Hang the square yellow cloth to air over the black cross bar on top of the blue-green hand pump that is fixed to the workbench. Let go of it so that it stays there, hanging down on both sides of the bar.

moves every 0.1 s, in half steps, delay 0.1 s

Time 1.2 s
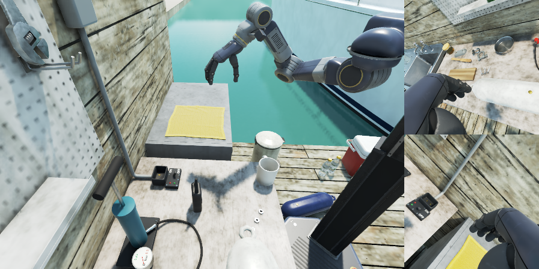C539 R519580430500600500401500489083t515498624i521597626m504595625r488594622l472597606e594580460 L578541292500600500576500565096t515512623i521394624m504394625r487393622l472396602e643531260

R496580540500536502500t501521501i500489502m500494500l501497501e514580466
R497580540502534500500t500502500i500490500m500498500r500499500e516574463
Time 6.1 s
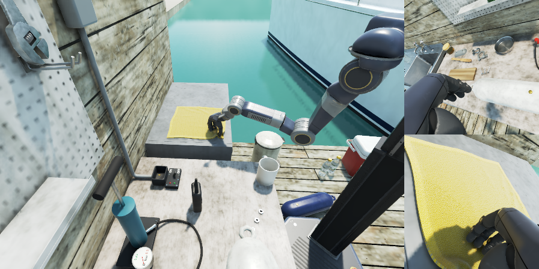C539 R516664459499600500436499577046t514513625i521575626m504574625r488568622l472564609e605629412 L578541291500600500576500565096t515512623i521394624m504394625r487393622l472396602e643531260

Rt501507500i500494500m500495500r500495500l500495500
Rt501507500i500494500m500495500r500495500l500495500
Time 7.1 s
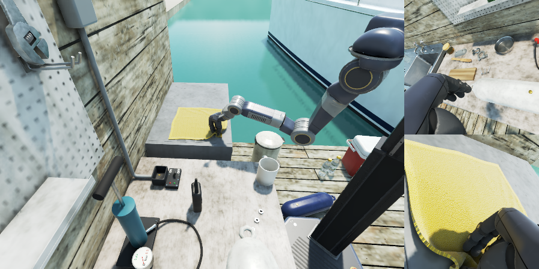C539 R516664459499600500436499577018t515526625i521559626m504559625r488553622l472550609e605629412 L578541291500600500576500565096t515512623i521394624m504394625r487393622l472396602e643531260

Ri500494500m500495500r500496500
Rt500507500i500494500m500495500
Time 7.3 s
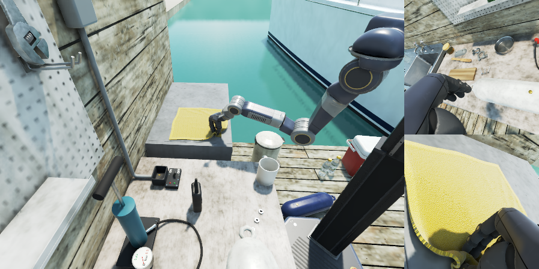C539 R516664459499600500436499577010t515530625i521555626m504555625r488550622l472549609e605629412 L578541291500600500576500565096t515512623i521394624m504394625r487393622l472396602e643531260

Rt501502500i500494499m500495500
Ri500494498m500495500
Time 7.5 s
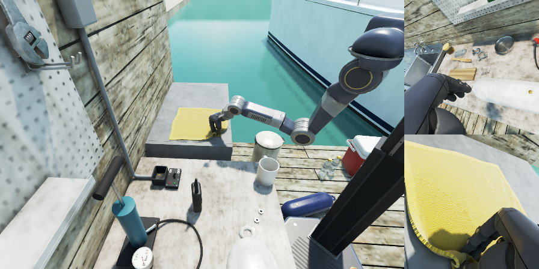C539 R516664459499600500436499577006t514532625i521553626m504553625r488548622l472549609e605629412 L578541291500600500576500565096t515512623i521394624m504394625r487393622l472396602e643531260

Rt501504499i500497499
Rt503526491i499486494m500495496
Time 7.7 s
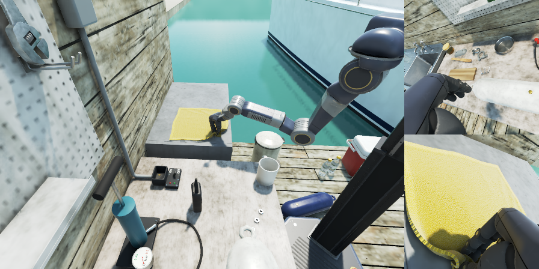C539 R516664459499600500436499577004t515531625i521551626m504550626r488547622l472549609e605629412 L578541291500600500576500565096t515512623i521394624m504394625r487393622l472396602e643531260

Rt506544478i497477488m501491493
Rt509553466i496470483m501487491
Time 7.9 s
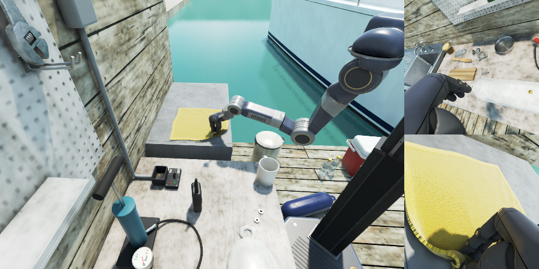C539 R516664459500600500436500577001t515534624i523550626m504550624r488547622l472549609e605629412 L578541291500600500576500565096t515512623i521394624m504394625r487393622l472396602e643531260

R504508499t508551467i495471483
R502490501
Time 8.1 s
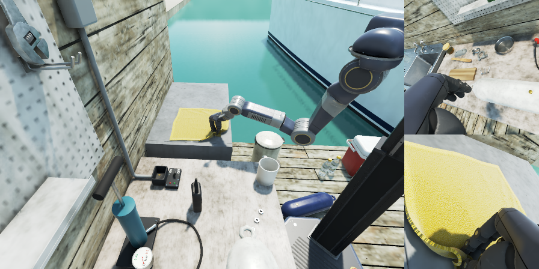C539 R516664459500600500436500577000t514536624i522550626m505550625r488547622l472549609e605629412 L578541291500600500576500565096t515512623i521394624m504394625r487393622l472396602e643531260

R501464504i496470482
R496428509t509550467i496469482m500485492e483488525
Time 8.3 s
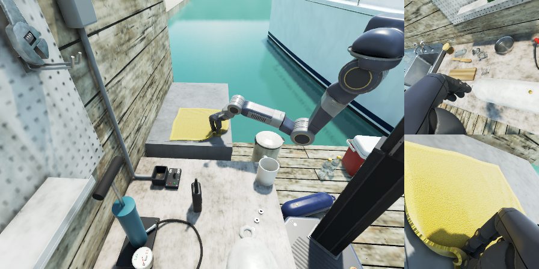C539 R516663459500600500436500577000t514536624i521551626m505551625r488547622l472549609e605629412 L578541292500600500576500565096t515512623i521394624m504394625r487393622l472396602e643531260

R494404510e474480535
R492394508500498502500e466476537
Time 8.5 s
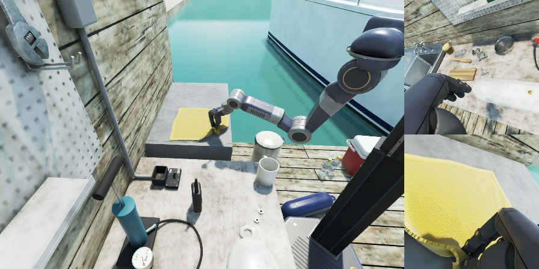C539 R515651461500600500436500577000t514536624i521551626m505551625r488547622l472549609e602627417 L578541292500600500576500565096t515512623i521394624m504394625r487393622l472396602e643531260

R487392505501494504500e462474536
R479392497503490505500e459472535
